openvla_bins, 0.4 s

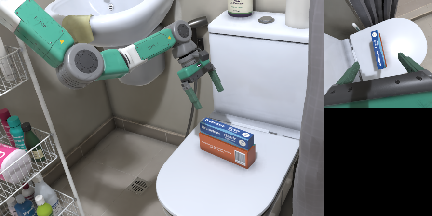R 151 -37 1204, 48 86 18, -65 49 -58, 110. Camera 1290, -13 -83 -54

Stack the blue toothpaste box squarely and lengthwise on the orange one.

done
